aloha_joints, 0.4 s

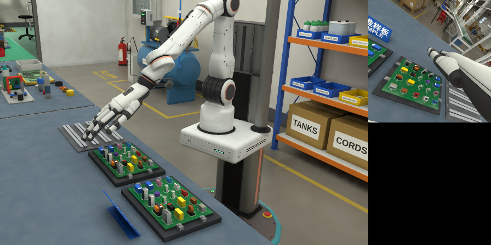R joints 1 -7 130 -40 30 41, 550 -38 95, 0 1 -100, 91 -41 -1, 38, tips 83 145 107, 37 199 143, 6 211 152, -24 196 148, -60 162 132. Torso joints 360. Base. Camera 1356 882 605, -72 -60 -35, -64 76 3
[0.014, -0.128, 2.272, -0.691, 0.530, 0.714, 0.28, 0.083, 0.145, 0.107, 0.037, 0.199, 0.143, 0.006, 0.211, 0.152, -0.024, 0.196, 0.148, -0.060, 0.162, 0.132, 0.360, 0.000, 0.000, 0.000]

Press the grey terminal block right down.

[0.013, -0.128, 2.272, -0.693, 0.531, 0.715, 0.00, 0.041, 0.074, 0.120, 0.024, 0.072, 0.179, 0.008, 0.063, 0.115, -0.014, 0.057, 0.109, -0.034, 0.058, 0.107, 0.360, 0.000, 0.000, 0.000]
